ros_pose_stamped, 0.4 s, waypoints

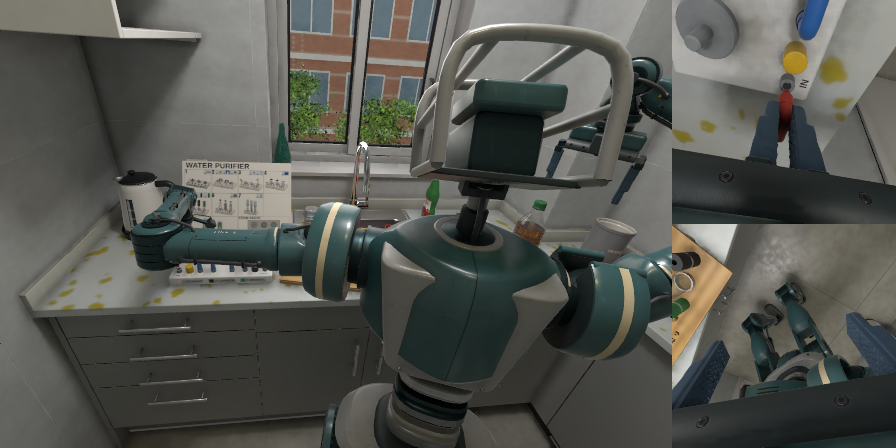R 281 -249 459, 0 0 -100, -48 -88 0, 110. L 221 733 90, -9 25 -97, -94 -35 0, 11. Base. Camera -428 116 686, 85 17 -50, 24 -97 7
right_pose: {position: {x: 0.2809, y: -0.2489, z: 0.4595}, orientation: {x: -0.969, y: 0.247, z: -0.002, w: 0.002}}
right_gripper: {position: 0.1100}
left_pose: {position: {x: 0.2212, y: 0.7334, z: 0.0902}, orientation: {x: -0.814, y: 0.565, z: 0.107, w: 0.077}}
left_gripper: {position: 0.0110}
base: {forward: 0.0000, left: 0.0000, turn_left: 0.000}

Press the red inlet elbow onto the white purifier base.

left_pose: {position: {x: 0.2226, y: 0.7332, z: 0.0900}, orientation: {x: -0.814, y: 0.565, z: 0.107, w: 0.077}}
left_gripper: {position: 0.0000}
